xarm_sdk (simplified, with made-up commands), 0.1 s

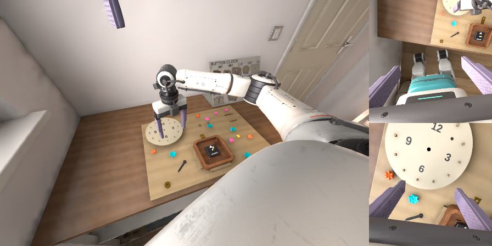R 484 -242 109, -1 0 -100, -8 -100 0, 104. L 340 -29 531, 0 0 -100, 0 -100 0, 128. Base. Camera 136 -49 540, 57 -43 -70, -60 -80 0
right.set_servo_cartesian([484.1, -241.7, 109.4, -179.9, 0.7, -4.8])
right.set_gripper_position(689)
left.set_servo_cartesian([340.4, -29.4, 530.8, -180.0, -0.1, 0.0])
left.set_gripper_position(850)
base.move(0.0, 0.0, 0.0)

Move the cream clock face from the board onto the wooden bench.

right.set_servo_cartesian([503.8, -229.6, 100.9, -179.8, 0.1, -3.3])
right.set_gripper_position(850)
left.set_servo_cartesian([340.2, -29.5, 530.8, -180.0, 0.0, 0.1])
base.move(-0.2, 0.0, 0.0)
